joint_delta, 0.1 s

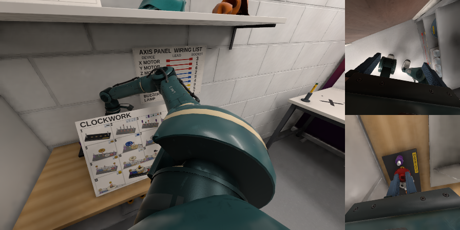R joints 102 61 -123 71 103 -71 145, 497 -485 860, 0 0 -100, -65 76 0, 16. L joints 4 27 -48 115 18 -90 60, 292 112 665, 10 -6 -99, 13 -99 7, 110. Torso joints 365. Base. Head -72 34. Camera 56 -84 1311, 25 -79 -57, -95 -31 0

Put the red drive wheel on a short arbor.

R475493502490502521498484 B500500500 E501500
